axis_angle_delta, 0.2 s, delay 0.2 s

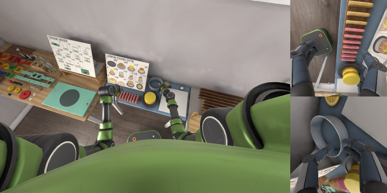R 567 -212 61, 56 12 -82, -80 -17 -57, 22, tips 0 -20 146, 12 19 147, -12 19 147. L 485 166 143, 0 0 -100, 91 -42 0, 116, tips 0 67 145, 12 -66 146, -12 -66 146. Base. Camera 92 -8 933, 41 -6 -91, -14 -99 0

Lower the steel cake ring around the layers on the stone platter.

right position: 0.0 -0.1 -2.3; gripper: 2.2; thumb: 0.0 0.0 0.0; index: 0.0 0.0 0.0; middle: 0.0 0.0 0.0
left position: 0.0 0.0 0.0; gripper: 11.6; thumb: 0.0 0.0 0.0; index: 0.0 0.0 0.0; middle: 0.0 0.0 0.0
base: 0.0 0.0 0.0
